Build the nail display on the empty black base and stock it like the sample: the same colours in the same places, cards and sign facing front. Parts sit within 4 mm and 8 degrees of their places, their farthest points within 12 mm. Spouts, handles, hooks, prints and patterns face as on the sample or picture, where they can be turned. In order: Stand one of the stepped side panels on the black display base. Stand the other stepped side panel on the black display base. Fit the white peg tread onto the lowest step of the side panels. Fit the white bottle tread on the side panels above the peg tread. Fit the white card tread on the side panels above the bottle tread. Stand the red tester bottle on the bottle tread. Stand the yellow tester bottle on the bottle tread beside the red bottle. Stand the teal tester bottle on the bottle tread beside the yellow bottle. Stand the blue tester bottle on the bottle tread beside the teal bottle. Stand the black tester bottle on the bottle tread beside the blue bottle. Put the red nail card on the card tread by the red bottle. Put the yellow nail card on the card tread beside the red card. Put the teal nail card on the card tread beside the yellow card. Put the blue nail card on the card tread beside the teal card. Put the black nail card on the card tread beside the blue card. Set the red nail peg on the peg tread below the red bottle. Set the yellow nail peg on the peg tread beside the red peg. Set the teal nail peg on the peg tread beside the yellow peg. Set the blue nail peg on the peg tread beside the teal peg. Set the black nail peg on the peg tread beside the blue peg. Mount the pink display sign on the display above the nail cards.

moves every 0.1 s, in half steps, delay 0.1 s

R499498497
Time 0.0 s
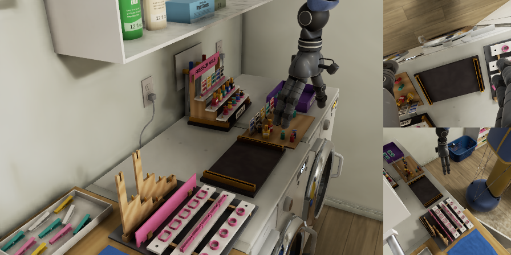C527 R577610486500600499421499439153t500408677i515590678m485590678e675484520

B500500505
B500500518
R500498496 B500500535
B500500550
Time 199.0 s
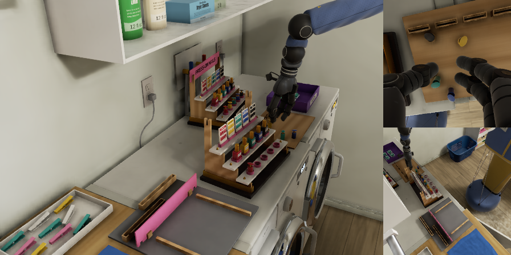C527 R580658578486599506572506569027t500474677i515524678m485524678e694532561

R489512543
R492504521502504501500
hold
hold
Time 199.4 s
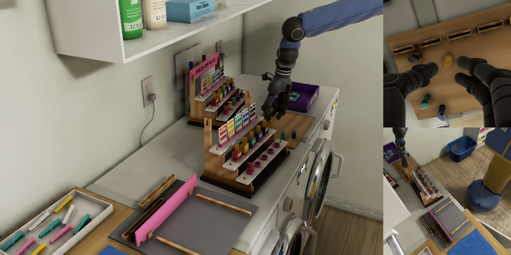C527 R578661587486599507575506566027t500474677i515524678m485524678e690536561

hold
R501498498
hold
hold
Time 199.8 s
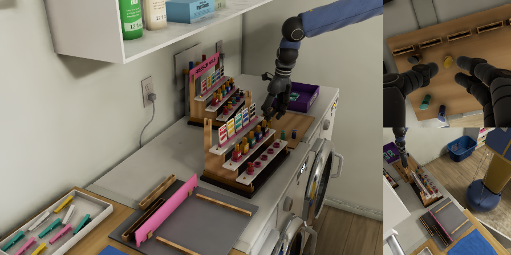C527 R578661587486599507575506566027t500474677i515524678m485524678e690536561

R501502498
R501510498
R501518496
R500522496
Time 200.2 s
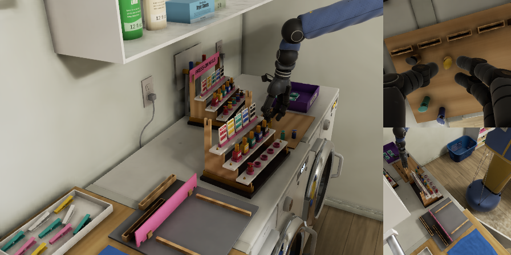C527 R578663587486599507575506566027t500474677i515524678m485524678e690537561

R501522498
R501520498t500505500i500496500m500496500
R501510496i500495500m500495500
R501502496t500505500m500495500
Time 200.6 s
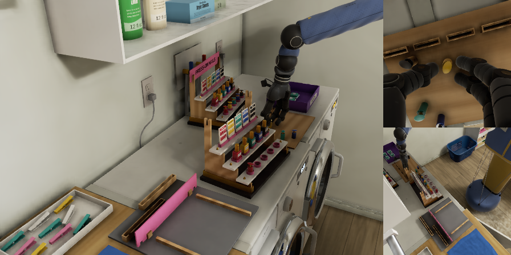C527 R578668587486599507575506566024t500477677i515522678m485522678e689540561

R501498496t500505500i500495500m500495500
Rt500505500i500495500m500495500
R501498498t500505500i500495500m500495500
R501500498t500505500i500495500m500495500
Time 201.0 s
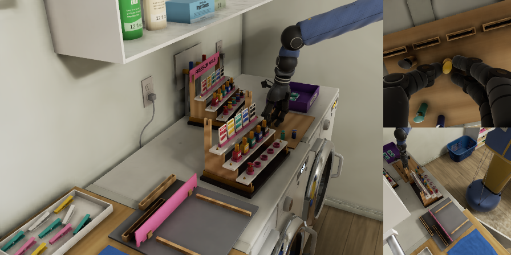C527 R578668587486599507575506566011t500483677i515517678m485516678e689540561

Rt500500499i500501500m500495500
Rt500499500i500501500m500495500
Rm500495500
Rt500501500i500498500m500499500
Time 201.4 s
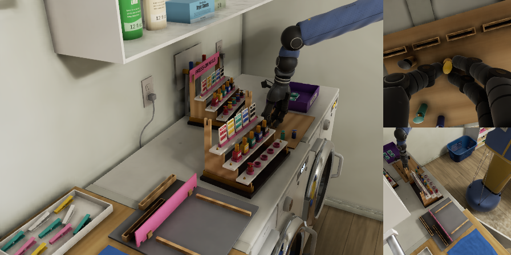C527 R578669587486599507575506566009t500482677i515517679m485510678e689540561

Rt500504499i500496499m500499499
R501488496
R501478496t500504499i500496499m500499499
R500462489
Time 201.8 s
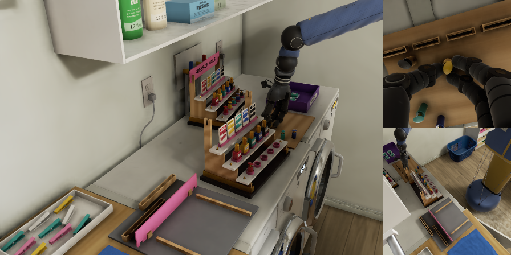C527 R578667587486599507575506566006t500484677i515517679m485509677e689540561

R501448479500498500500
R501440456500494500500
R501440434501492498500e508468496
R499438410503488499500e504464495
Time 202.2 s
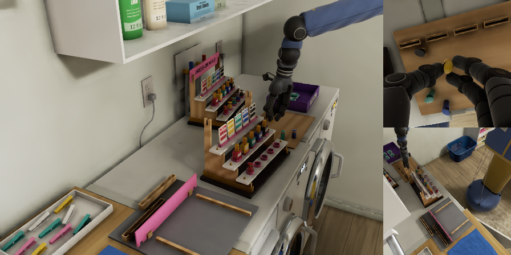C527 R578658581485599507573506568006t500484677i515517679m485509677e692536562

R497436392503484499500
R492440382501484498500
R487446378499484497500
R480456375499484497500e468474488
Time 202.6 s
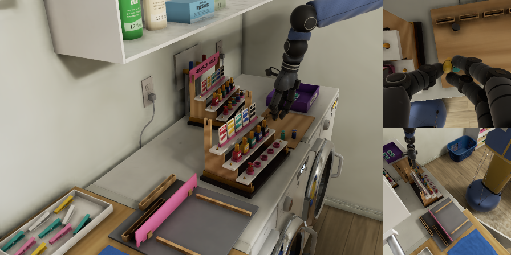C527 R576644555485599507564504576006t500485677i515517679m485509677e692527560

R474464373500484500500e457472484
R468476373500484500500
R459488374500484500500
R451508378501484498500
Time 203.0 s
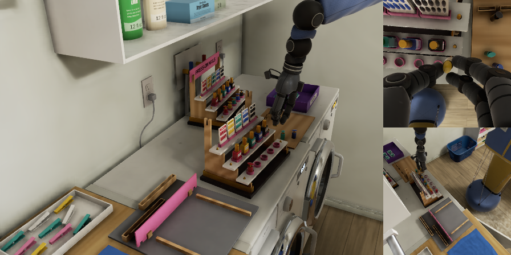C527 R570639529484599506555503583006t500485677i515517679m485509677e681522556

R445520382501484498500e408506472
R443534389498484499500e405510467
R442542402500484500500
R448542421499486502500
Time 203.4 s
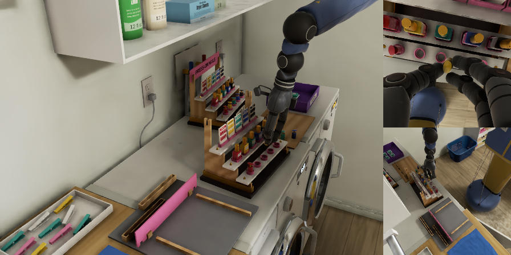C527 R557647506485599505545502589006t500485677i515517679m485509677e660523549

R459536442499490502500
R476522466499494502500
R489510483
R496500492
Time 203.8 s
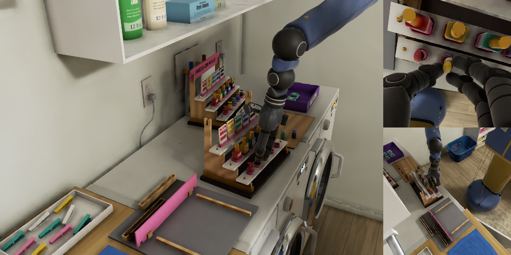C527 R551652498484599504541503591006t500485677i515517679m485509677e651527545

hold
hold
hold
R501498498497498501500
R502500501496496500500t500502499i500495498
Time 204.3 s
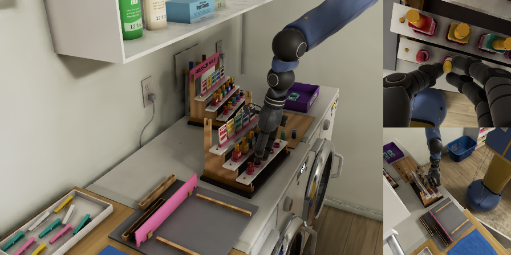C527 R551653498484599503540504592006t500485677i515517679m485509677e651527546

R502502501493494502500
R502504501490494503500
R504506501491494501500
R503508499
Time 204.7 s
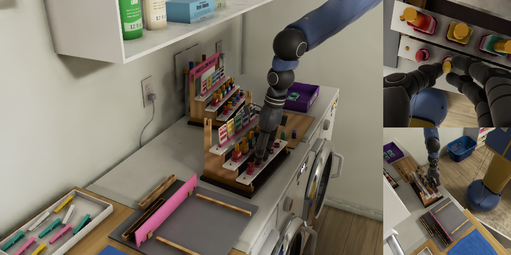C527 R551654498483598497536509593006t500484677i515516678m485509677e655529548

R500510496
R501496498
hold
R501490498
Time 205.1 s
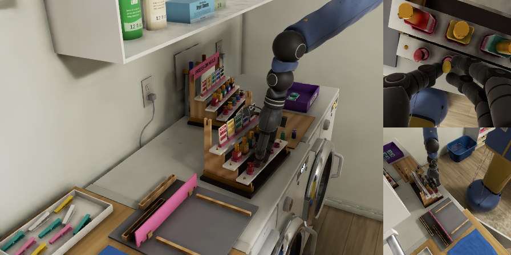C527 R551654498483598496535510593006t500484677i515516678m485509677e656530548

hold
hold
hold
hold
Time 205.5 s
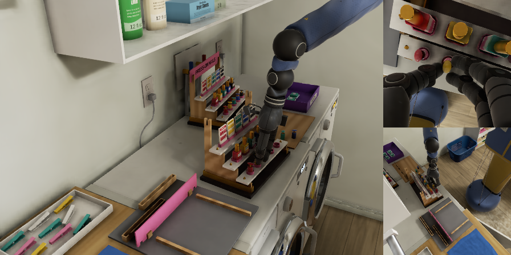C527 R551654498483598496536510593006t500484677i515516678m485509677e655530548

R501498496500502500500
R501498496500504500500
R501498496501504498500
R499500497499506497500
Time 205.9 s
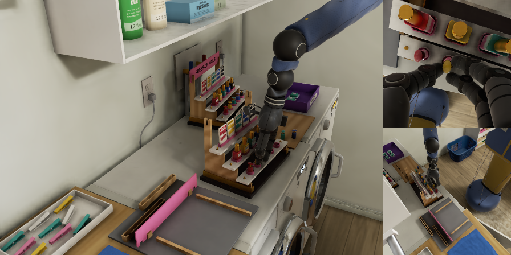C527 R551654498483599496537510592006t500484677i515516678m485509677e655530548

hold
R500500496501504498500
R501498496
R501500496i500497499
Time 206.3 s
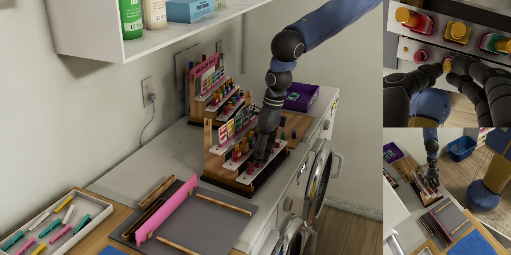C527 R551655498485599496540510591006t500484677i515516678m485509677e654530548

R501500498t500501500i500499500
R501500498t500499500i500501500m500501500
Rt500498500i500502500m500502500
Rt500496500i500503500m500504500
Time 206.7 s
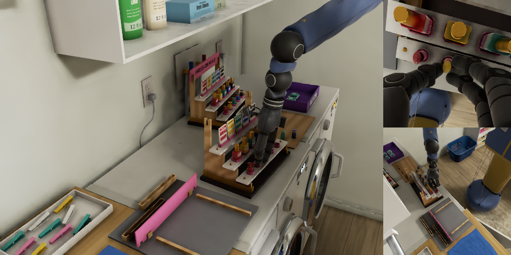C527 R551655498485599497540509591008t500483677i515517679m485509677e654531548

Rt500495500i500504500m500505500
Rt500494500i500506500m500511501
Rt500496500i500503500
Rt500498500
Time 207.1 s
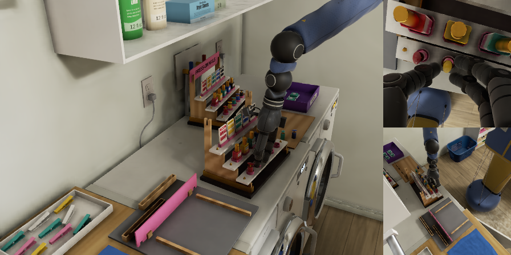C527 R551655498485599497540509591019t500477677i515521678m485516678e654531548

hold
Rm500502500
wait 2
R501490496
R501482498
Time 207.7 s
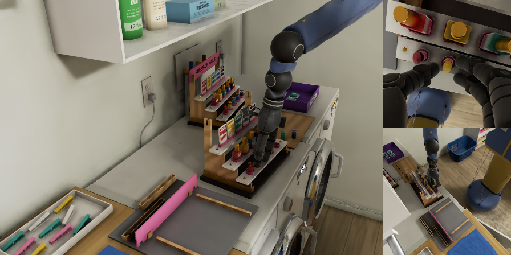C527 R551655498485599497540509591024t500476677i515522678m485522678e654530548

R503466499500502500500
R506456502500506500500t500498500i500502500m500502500
R516460510499516502500
R527474520499526502500
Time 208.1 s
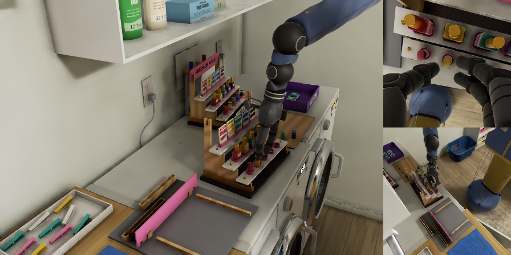C527 R552648499484599497545510589026t500475677i515523678m485523678e657527549

R541486534502542501500
R548492543504554501500e544504520
R554496550504562501500e546500519
R557496553502564501500
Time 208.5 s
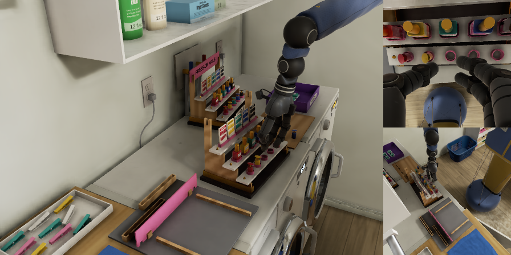C527 R561646507483598503570510571027t500474677i515524679m485524678e664527552

R557498555502566501500
R556500557504566500500
R551502557504566500500
R548504560504566500500e528502510
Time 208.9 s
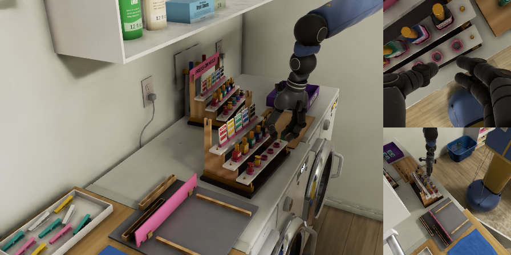C527 R573647520487598512595509530027t500474677i515524679m485524678e674528556

R546506562504566500500e515474499
R544506565505566498500e511478500
R537508567505566498500e508498503
R531516571503564497500e504518506
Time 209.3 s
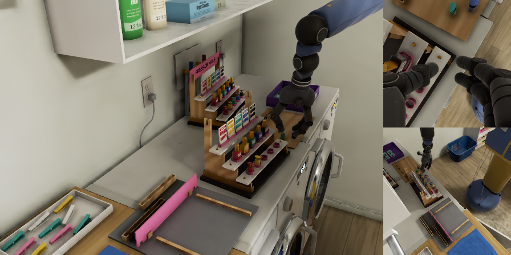C527 R582648534495598519598508482027t500474677i515524679m485524678e679525556

R522522572503564499500e494514500
R512526571503566499500e476496491
R497528567503564497500e458500487
R485530563503562497500e449520488
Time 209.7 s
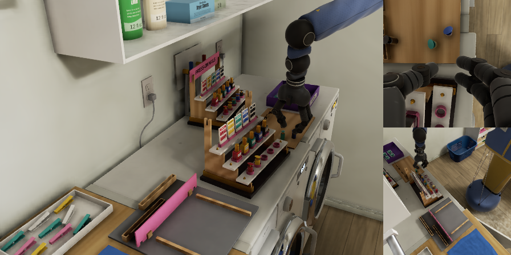C527 R587654550506598520579507439027t500474677i515524679m485524678e678526556

R479532550503552497500
R481524535503540499500
R485512518503524499500
R493504506502512501500
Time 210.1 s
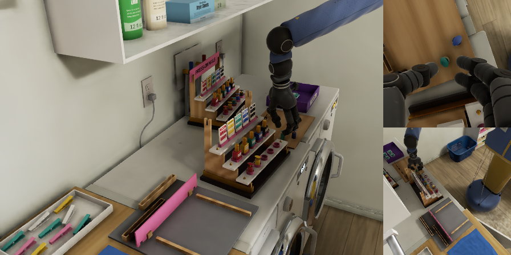C527 R583661560515597517553506415027t500474677i515524679m485524678e669530554

R498498499
R501498498502500501500
hold
hold
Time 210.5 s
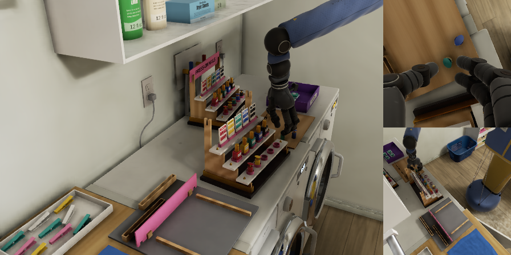C527 R582661561515597517550507414027t500474677i515524679m485524678e667532554

hold
hold
R501502498500502500500
R501510498
R501520498502502501500
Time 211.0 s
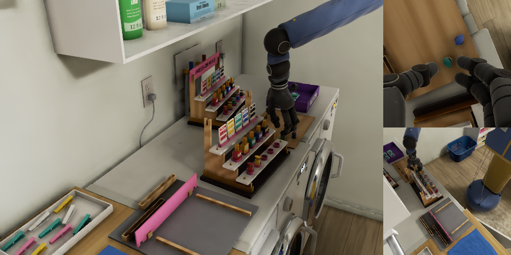C527 R582662561516597517550507413027t500474677i515524679m485524678e666532554

R501522498502502501500
R501520498
R501516498t500505500i500495500m500495500
R503512497t500506500i500494500
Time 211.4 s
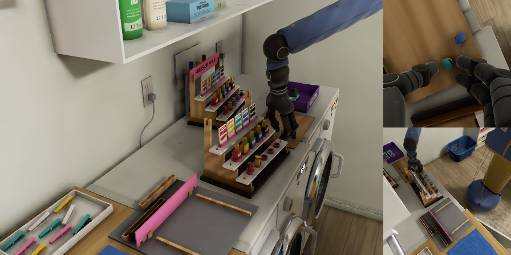C527 R582667561516597517549508413027t500474677i515524679m485524678e665535554

Rt500506500i500494500m500495500
R501500498t500506500i500494500m500495500
R499498497t500506500i500494500m500495500
Rt500506500i500494500m500495500
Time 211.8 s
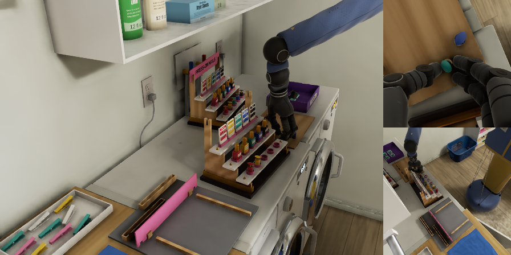C527 R582669561516597517549508413015t500481677i515518679m485519678e665536554

R501500496t500501500i500499500m500494500
Rt500500499i500499499m500494500
Rm500494500
Rm500494500
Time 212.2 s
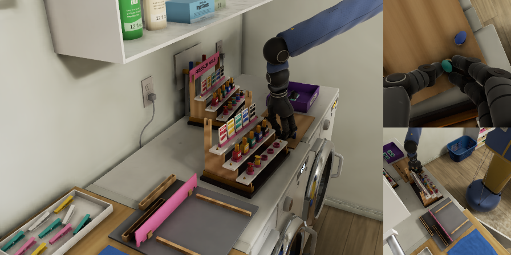C527 R582669561516597517549508413009t500483677i515516679m485511678e665536554

Rt500505499i500496499m500499499
R501496498i500495499m500500499
R499490497
R500482496
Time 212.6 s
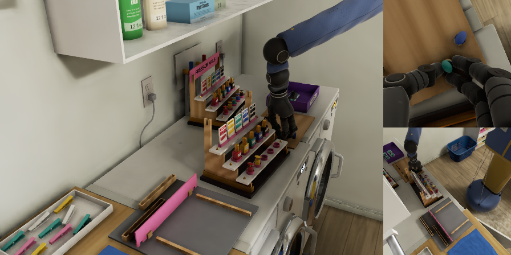C527 R582669561516597517549508413006t500484677i515516679m485508678e665536554

R502466490500496500500i500495498
R502452482500490500500
R503444463500478500500e507468498
R503446439500466500500e506462496
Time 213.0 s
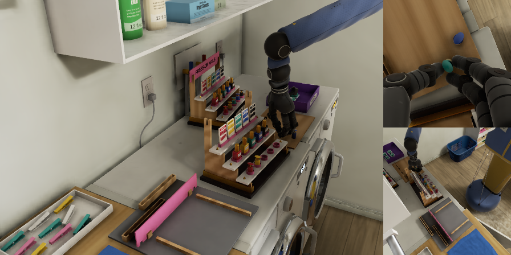C527 R582662559514597518553508416006t500484677i515516679m485509677e668531554

R499448415501454498500e501460492
R495448398499444497500e497464490
R483452389499440497500e486466486
R471460387499438497500e473470481
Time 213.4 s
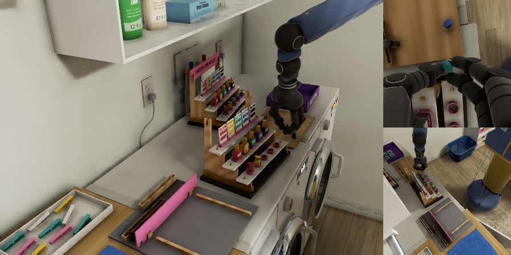C527 R581651541507597522580508440006t500484677i515516679m485509677e667522552

R456474388501436498500e456478475
R445488395500436500500e446488472
R433506405498438499500e440500472
R427516420498442499500
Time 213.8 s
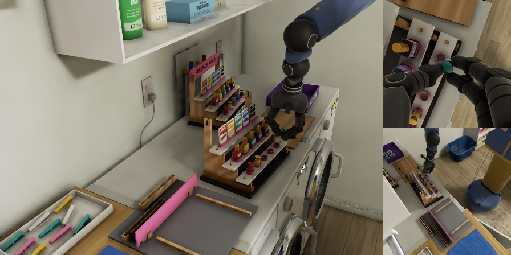C527 R571647518497597524598507483006t500484677i515516679m485509677e656517545

R435522440498452499500
R449522460500464500500
R468512477499478502500
R483504487499488502500
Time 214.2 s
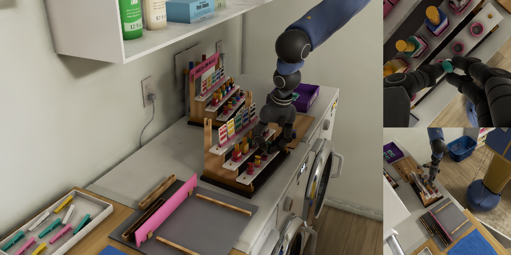C527 R558652507491597522599506515006t500484677i515516679m485509677e646520541

hold
hold
hold
hold
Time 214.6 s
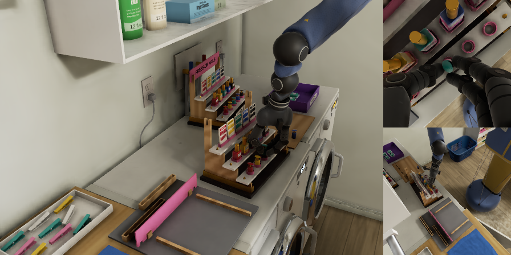C527 R557653507489597521598507518006t500484677i515516679m485509677e646520541

R501500496499494502500
R503502497499488502500
R505504498500484500500
R505506498502484501500
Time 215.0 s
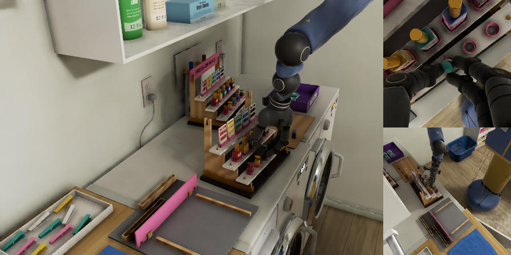C527 R557654507487597520597508525006t500484677i515516679m485509677e648521542

R501508496
R501508496499496502500
R500508496e501508503
R501506496500500500500e496504499
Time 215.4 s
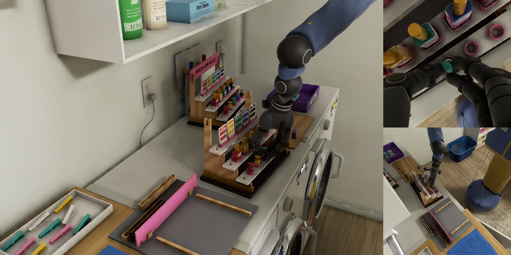C527 R557656506485597519595508529006t500484677i515516679m485509677e649522543

R501504496
Rt500503499
R501500498t500501499i500498499
R501500498t500499500i500501500
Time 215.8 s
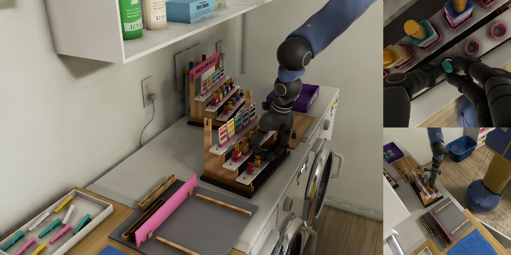C527 R557657506486597520595508529006t500484677i515516679m485509677e648522543

Rt500498500i500502500m500502500
Rt500497500i500503500m500504500
Rt500496500i500504500m500505500
Rt500493500i500507500m500511501
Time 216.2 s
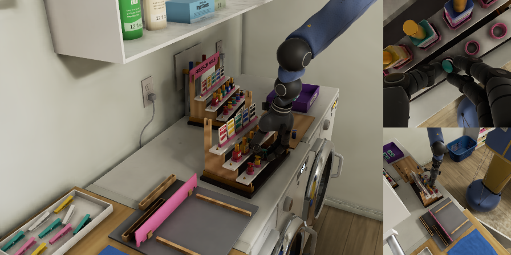C527 R557657506486597520595508529012t500481677i515519679m485512677e648522543

Rt500495500i500504500
Ri500502499
Ri500499499m500504500
hold
